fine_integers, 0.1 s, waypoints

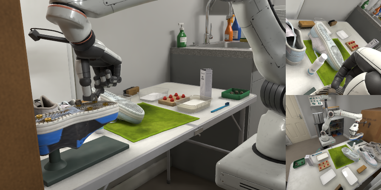R 494 349 857, 1 -4 -100, 43 -90 4, 1, tips 24 49 154, 26 81 157, 9 62 100, -14 57 89, -30 56 81. Base. Camera -164 844 1072, 66 -71 -24, -73 -68 -3
49396,34934,85663,30278,6822,46,127,2402,4907,15410,2592,8126,15672,914,6202,10045,-1368,5741,8921,-3021,5578,8078,0,0,0

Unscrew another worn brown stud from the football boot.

49520,34783,85692,28637,11983,134,68,2519,5548,15260,2696,7467,15416,915,6201,9642,-1427,5852,8513,-2974,5695,7781,1,103,0
